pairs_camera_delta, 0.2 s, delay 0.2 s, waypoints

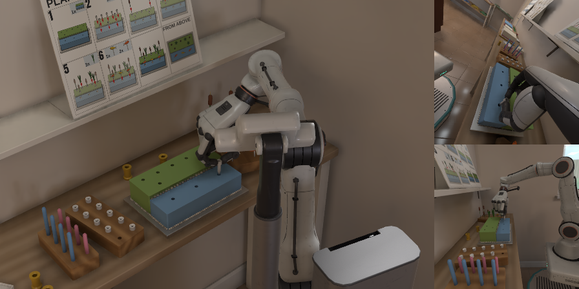R 3 54 1976, -6 84 54, -89 20 -40, 0, tips 24 51 154, 26 81 156, 9 64 89, -14 60 80, -31 59 72. Base. Camera 1292, 0 -81 -58

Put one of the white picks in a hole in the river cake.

position x=+0 y=+10 z=+7 rotation rx=+1.0 ry=+1.4 rz=-1.1 grip=-1 thumb thumb_x=+1 thumb_y=+6 thumb_z=-2 index index_x=+1 index_y=-6 index_z=-3 middle middle_x=+0 middle_y=+0 middle_z=+0 ring ring_x=+0 ring_y=+0 ring_z=+0 little little_x=+1 little_y=+0 little_z=+0 | base forward=+0 left=+0 turn_left=+0.0
